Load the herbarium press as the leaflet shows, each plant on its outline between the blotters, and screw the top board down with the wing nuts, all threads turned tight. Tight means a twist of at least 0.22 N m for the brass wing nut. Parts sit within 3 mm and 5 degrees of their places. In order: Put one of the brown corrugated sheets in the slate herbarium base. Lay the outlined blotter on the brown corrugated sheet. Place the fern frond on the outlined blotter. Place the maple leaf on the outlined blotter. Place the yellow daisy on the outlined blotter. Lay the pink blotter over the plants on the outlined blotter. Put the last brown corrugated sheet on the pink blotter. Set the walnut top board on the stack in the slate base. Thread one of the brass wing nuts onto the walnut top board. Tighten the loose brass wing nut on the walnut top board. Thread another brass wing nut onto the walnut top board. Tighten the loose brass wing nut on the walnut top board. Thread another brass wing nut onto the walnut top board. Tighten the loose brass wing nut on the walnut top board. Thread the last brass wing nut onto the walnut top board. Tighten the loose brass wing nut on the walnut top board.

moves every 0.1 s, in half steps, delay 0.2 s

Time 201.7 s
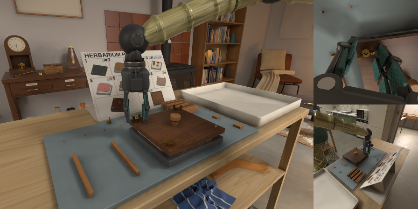C520 R484558385500600500596500528042e592457413

R499498498499402498500
R500500500500402500500
R502500499500400500500
R500498497500400500500
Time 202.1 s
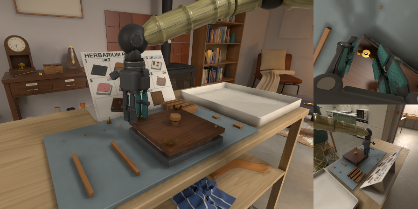C520 R484558385501600500551500586042e593461415

R499498498500402500500
R500500500500402500500e502520506
R500500500499402498500
R502502499499402498500
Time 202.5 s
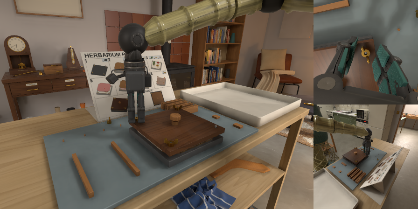C520 R484558385500600501477499597042e594463416

R499500498498402501500
R500500497498400501500
R502500499500402500500
R500498500500402500500
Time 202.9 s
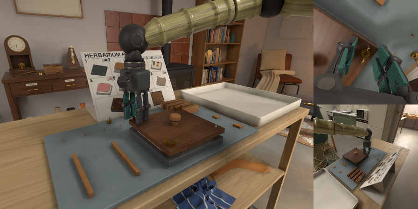C520 R484558385500600500416500555042e595467417

R499498498500400500500e504518505
R499498498500400500500
R500500500499400498500
R500500500499402498500
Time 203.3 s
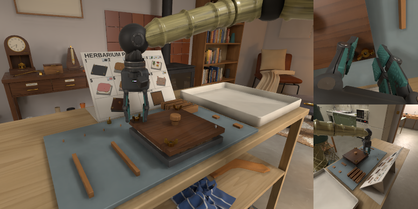C520 R484558385500600500402500481042e595470418

R500500497500402500500
R500498497500402500500
R500498497500402500500
R499500498500402500500
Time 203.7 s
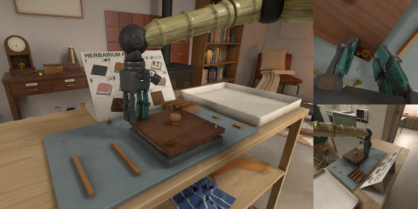C520 R484558385500600500441500419042e596472419

R500502500500406500500e508526507
R500500500500440500500
R501500502500478500500
hold
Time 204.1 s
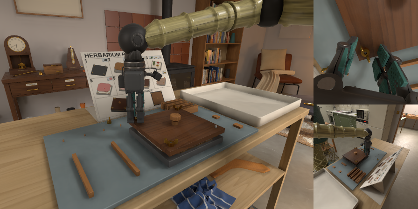C520 R484558385500600500508500400042e596474419

R500500497
hold
hold
R500498500500504500472
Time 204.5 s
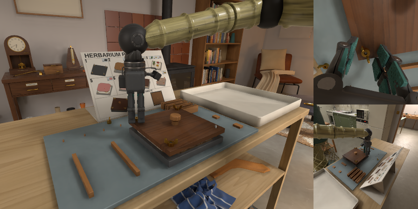C520 R484558385500600500512500401042e596475419

R499498498500510500500
R500498497500520500500
R499500498500534500500
R500500500500564500500
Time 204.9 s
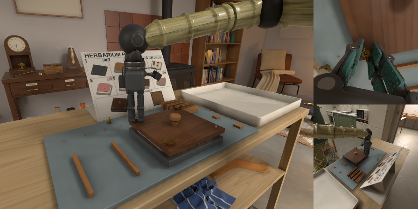C520 R484558385500600500507500400017e596475419

R500498500500590500500e500498500
R502498499502598499500
R502498499503600500500
R499500498501600502500
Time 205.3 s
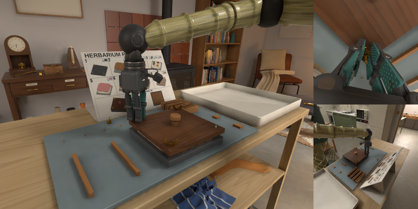C520 R484558385500600500454500411015e596475419

R499498498500602500500e499494498
R499498498500600500500
R500500500500600500500
R500500500501602502500
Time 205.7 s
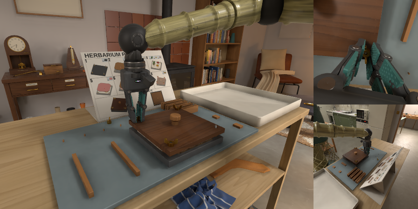C520 R484558385500600500405500468015e596473419

R500500497503600500500e499496498
R500498497500600500500
R499498498500600500500
R500498500500602500500
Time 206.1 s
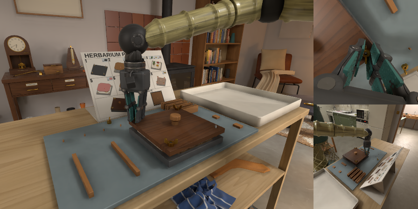C520 R484558385500600500410500543015e595471418

R499498498500600500500
R500498500500600500500
R502498499501600502500e499492498
R502498499503600500500
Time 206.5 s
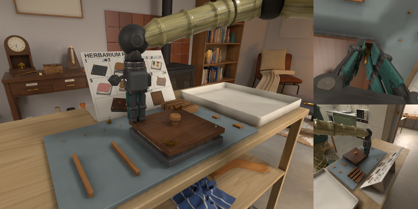C520 R484558385500600500466500594015e595469418

R502498499500602500500
R499500498500602500500
R499500498500600500500
R499498498500600500500e498490497
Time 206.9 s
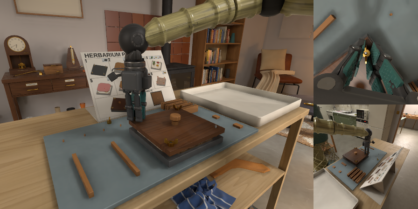C520 R484558385500600500541500591015e595466417

R500498500502600499500
R500498500503600500500
R500498497501602502500
R500498497500600500500e496488495
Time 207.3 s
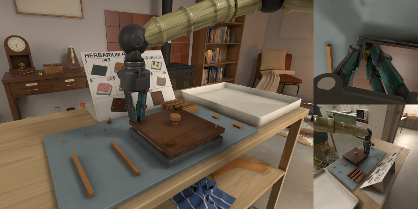C520 R484558385501600500593500536015e594463416

R499498498500602500500
R500500500500600500500
R500500500502600499500
R499500498502600499500e480440470
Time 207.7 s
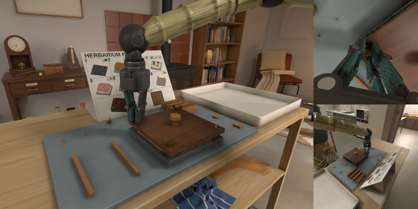C520 R484558385500600500592500461015e593460415

R499498498500574500500e478428464
R500494500501532502500
hold
R500498500500500500500
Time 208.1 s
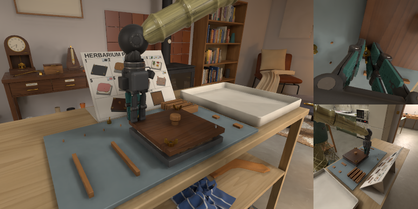C520 R484558385500600500552500415015e589449410

R500500500499500498528
R499500498500472500500
R500500500500430500500
R503500500500406500500
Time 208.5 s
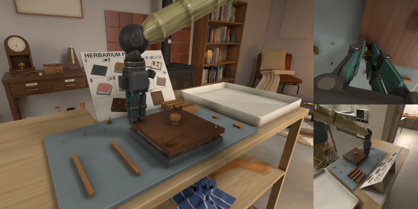C520 R484558385500600500554499416018e589448409

R502500499500402500500
R500500497500398500500
R498498497500398500500
R500500500500400500500
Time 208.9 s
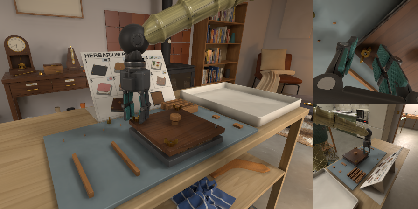C520 R484558385500600500596500471042e591452411

R500500500500398500500
R500500500500398500500
R500500497500398500500
R500500497499398498500e507524510
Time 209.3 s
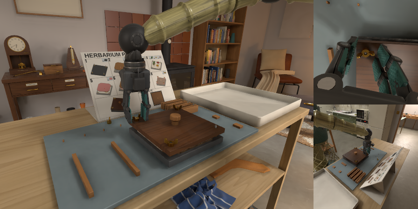C520 R484558385500600500589500546042e592456413

R499498498499400498500
R500500500500400500500
R502500499500400500500
R502500499500426500500
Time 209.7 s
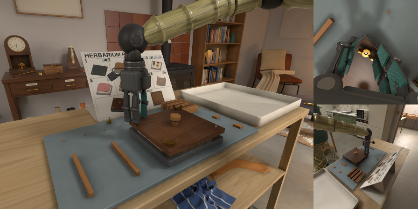C520 R484558385501600500530500595042e593461415

R499500498500468500500
R499500498
hold
R500498500500500500472
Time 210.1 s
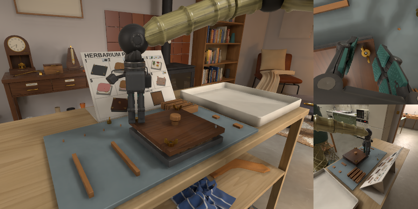C520 R484558385500600500488500599042e593463416

R500498500500502500500
R500500500500506500500
R500500497500516500500
R500500500500528500500
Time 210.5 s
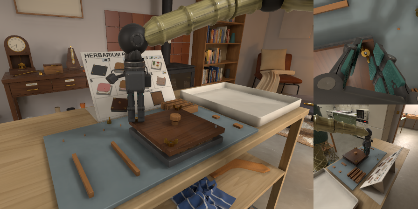C520 R484558385501600500489500599020e593463416

R500500500500542500497
R499498498500558500500
R499498498500564500500
R500498500501566502500e499494498
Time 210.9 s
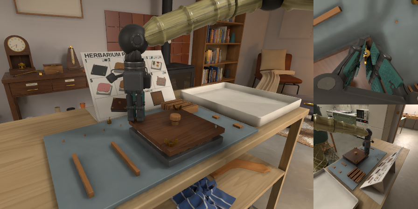C520 R484558385500600500515500599013e593462415

R502498499503562500500
R502498499500556500500
R500498497500542500508
R499498498500528500500
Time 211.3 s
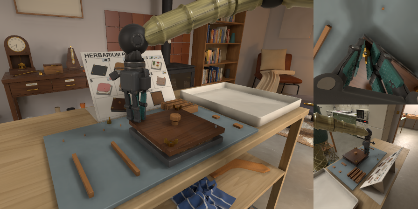C520 R484558385500600500559500581015e593460415

R499498498500520500500
R500498500500518500500
R500498500500520500504
R500498500500520500500
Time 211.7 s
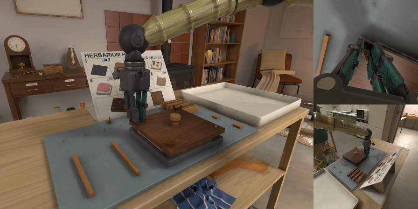C520 R484558385500600500574500568018e593459414

R499498498500518500500
R500500500500496500500
hold
hold
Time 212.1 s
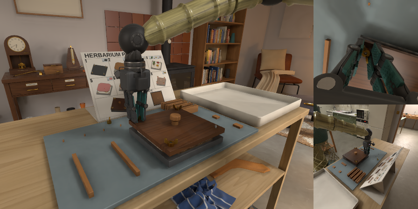C520 R484558385500600500580500560018e592458414

hold
hold
R497468500500460500510e510508507
R496438501500418500509e514504509
R484438512500406500500e504498502
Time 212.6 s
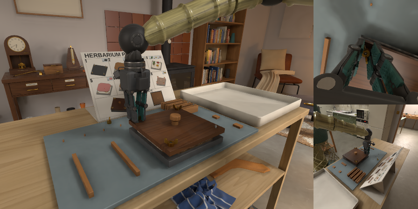C520 R484558385500600500574500567016e593458414

R468466521500406500500e485506493
R453488530500410500500e473520490
R447496536500412500500
R447498539500414500500
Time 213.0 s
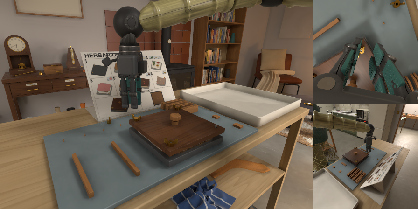C520 R479547388500600500513500599026e593460415

R447498536500414500500
R447500536501416502500
R447504536501416502500
R453506534501416502500
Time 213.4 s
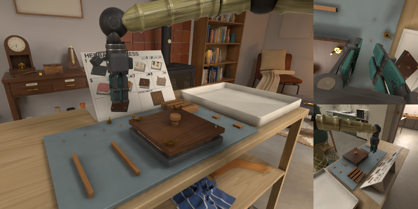C520 R467547397501600499449501586026e585465411

R460510530501414502500
R468528521501410502500
R481552511503408500500
R490550507501428502500
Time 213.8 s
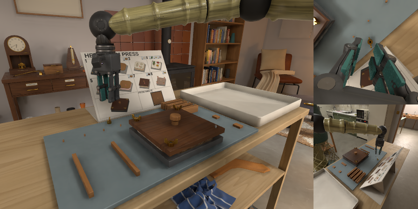C520 R457549404500600499407501537026e576471406

R497524502500466500500
hold
hold
R499498498501500502500
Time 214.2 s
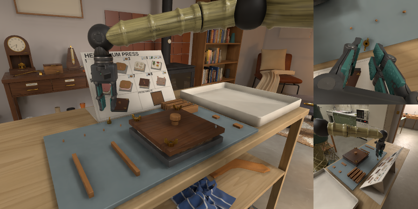C520 R455557406501600500400501496026e573477405

hold
hold
R500526500
R500552500500498500500
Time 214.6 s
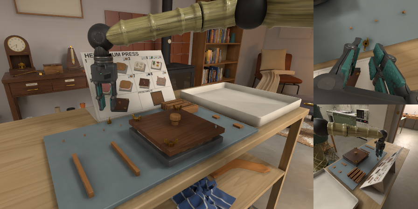C520 R455557406500600500400500496026e573477405

R498558501
R498544501
R502536499
R500526497
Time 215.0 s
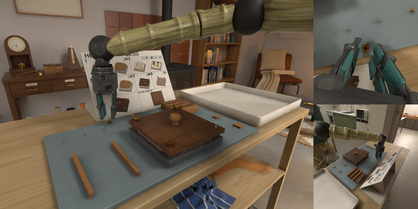C520 R455567406500600500400500495026e572481404

R499516498
R500506500
hold
hold
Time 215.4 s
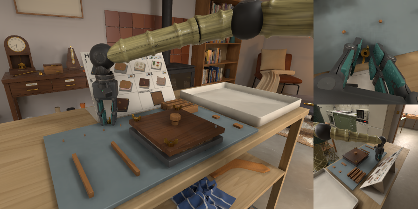C520 R454572406500600500400500495026e571485404

hold
hold
R500498500500500500474
hold
hold
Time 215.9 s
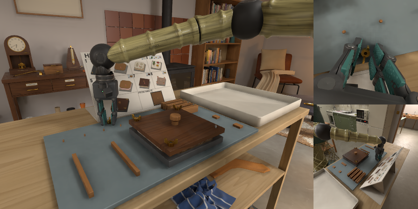C520 R455572406500600500400500495026e571485404

R500500497
hold
hold
R500474500
R500428500
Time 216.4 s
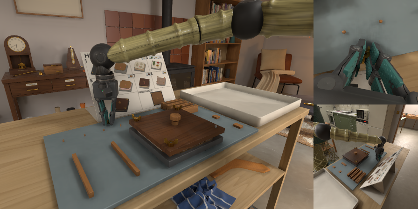C520 R455572406500600500400500495012e571485404

R503398498
R508394494
R529420486499486498500
R558454477499462498500
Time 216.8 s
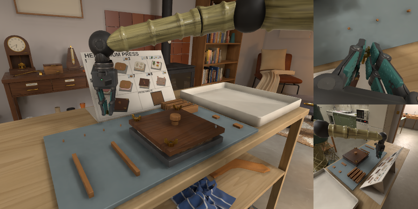C520 R455559406500600500400500495012e573478405

R584480468499444498500
R596492462499438498500e584490550
R602498457499438498500e586500549
R602500457499438498500
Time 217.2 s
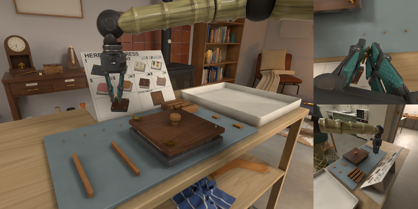C520 R466547401500600501405500470012e585470412

R604500459498440497500
R604502459498440497500
R601502458498438497500
R601500458499438498500
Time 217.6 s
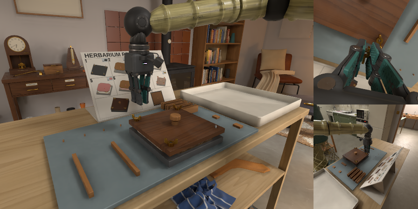C520 R489547392499600501428500430012e604469422

R604500459499440498500
R605502457498438497500e578514522
R604500459498438497500
R601502458500438497500
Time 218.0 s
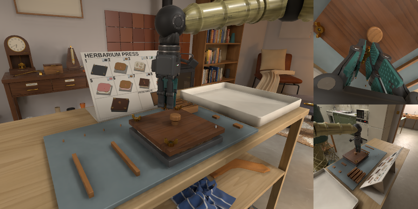C520 R512547384499600501467500406012e622469428

R592512462500438497500
R575532470498438497500
R549534479498452497500
R521518492499478498500
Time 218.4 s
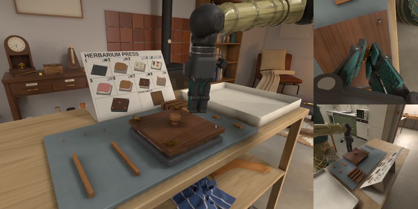C520 R533547375499600501514501401012e638472432

R505504496
hold
hold
R525508504
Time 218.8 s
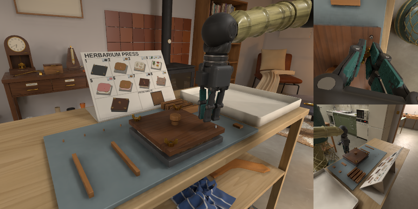C520 R540552373500600500535500406012e642474432

R548514507e548520504
R539514506
R512514503
hold
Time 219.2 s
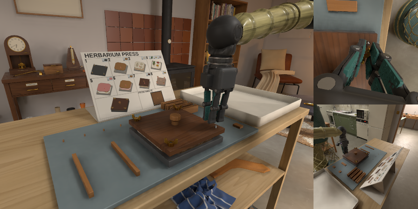C520 R545554373500600500535500406012e648476433

R498504497
hold
hold
hold
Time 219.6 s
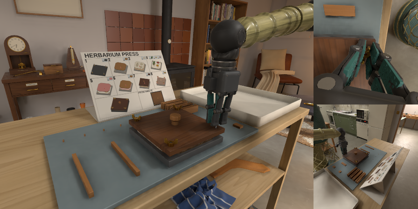C520 R546556374501600500535500406012e649477433

R497502500
R500506500
R500508500
R500506500
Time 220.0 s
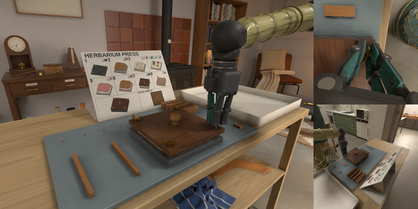C520 R547556374500600500535500406012e649477433

R499506498
hold
hold
R500500500500542500500
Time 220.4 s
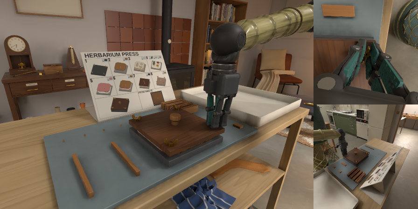C520 R547558374500600500535499406012e649477433

R500500500503584500500
R500500500503598500500e497504500
R500500500500598500500
R500500500500598500500
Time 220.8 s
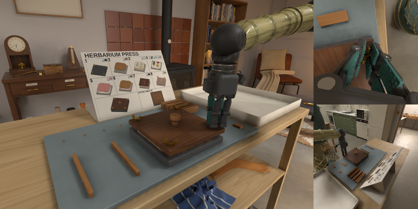C520 R547558374500600500504500400012e649477433

R500500500500598500500
R500500500500600500500e499504498
R500500500503600500500
R500500500503598500500
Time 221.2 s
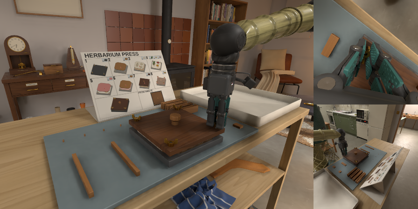C520 R547558374500600500434500424012e649477433

R500500500500600500500e500502500
R500500500500600500500
R500500500502598499500
R500500500502598499500e501504502
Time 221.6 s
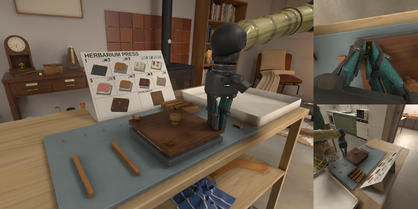C520 R547558374500600500400500491012e649478433

R500500500500598500500
R501500502501600502500
R501500502503600500500
R501500502502600499500e500502500
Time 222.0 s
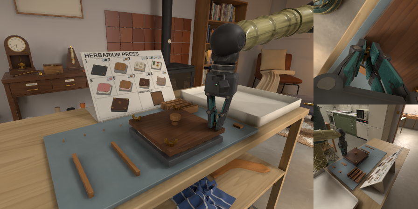C520 R546558374500600500422500562012e649478433

R500500500502598499500
R500500500502598499500
R500500500500592500500
R503500500500566500500e506506501
